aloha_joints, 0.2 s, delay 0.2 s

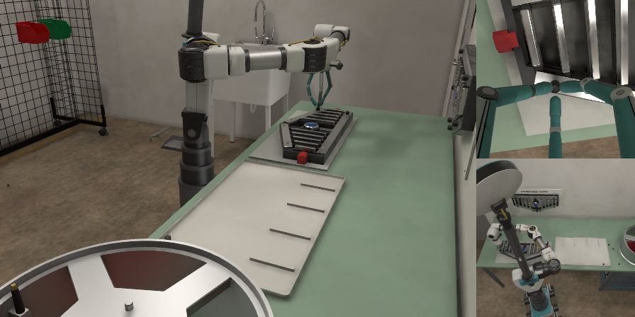R joints 98 -9 -86 65 -91 95 42, 497 241 76, 0 -1 -100, -84 -54 0, 12, tips 0 -11 200, 11 6 199, -11 6 200. Torso joints 265. Base. Camera 349 -1563 611, -10 91 -41, 99 11 0
[1.705, -0.163, -1.496, 1.130, -1.587, 1.650, 0.726, 0.07, 0.000, -0.011, 0.200, 0.011, 0.006, 0.199, -0.011, 0.006, 0.200, 0.265, 0.000, 0.000, 0.000]

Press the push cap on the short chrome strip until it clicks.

[1.706, -0.163, -1.496, 1.129, -1.587, 1.650, 0.725, 0.00, 0.000, -0.003, 0.200, 0.003, 0.002, 0.199, -0.003, 0.001, 0.200, 0.265, 0.000, 0.000, 0.000]
